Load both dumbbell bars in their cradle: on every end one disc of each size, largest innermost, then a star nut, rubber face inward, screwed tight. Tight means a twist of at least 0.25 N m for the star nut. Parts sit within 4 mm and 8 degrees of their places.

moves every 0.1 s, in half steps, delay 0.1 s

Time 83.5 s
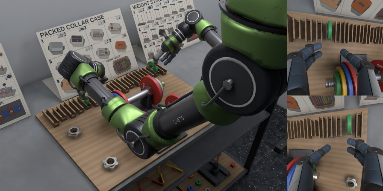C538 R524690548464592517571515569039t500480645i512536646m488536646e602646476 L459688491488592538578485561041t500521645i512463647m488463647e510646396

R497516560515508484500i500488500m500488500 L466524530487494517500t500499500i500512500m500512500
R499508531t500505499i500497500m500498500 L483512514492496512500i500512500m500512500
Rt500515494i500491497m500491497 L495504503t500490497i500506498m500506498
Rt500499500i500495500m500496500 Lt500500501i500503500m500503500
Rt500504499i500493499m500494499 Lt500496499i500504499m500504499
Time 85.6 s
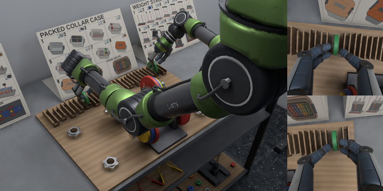C538 R522699562475593528575500566021t500481646i512518647m488519646e596638484 L450699499475593528576500566021t500520645i512482647m488482646e506638405

R497516503i500495500m500495500 L498516502t500496500i500505500m500505500
Rt500505500i500495500 L498508500i500505500
R500502498t500505500i500495500m500495500 Lt500496500i500505500m500505500
Rt500505500i500495500m500495500 Lt500496500i500505500m500505500
Rt500503500i500495500m500495500 Lt500496500i500505500m500505500
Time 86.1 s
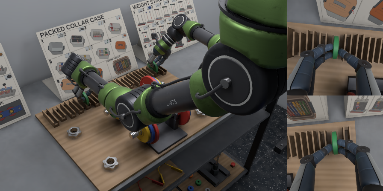C538 R521702563475593529575500566009t500487646i512513647m488513647e594636486 L449702500475593529576500565010t500515645i512488647m488487647e505636407

Rt500505498i500496499m500497499 Lt500501500i500501500m500501500
Rt500515493i500489495m500490495 Lt500491496i500507497m500507497
Rt500524487i500482491m500483492 L502500498500500498500t500482491i500514493m500514493
Rt500526485i500480489m500481490 Lt500475486i500519490m500519490
Ri500479490m500480491
Lt500477488i500519491
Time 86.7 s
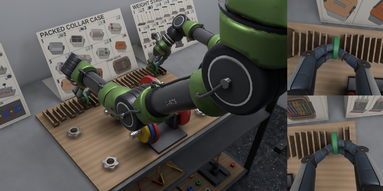C538 R521702563475593529575500566005t500489645i512511647m488511646e594635486 L449702500476593528576500566005t500512644i512490646m488490646e504636407

Lm500519491
hold
R503496497 L503496497
hold
hold
L503496497
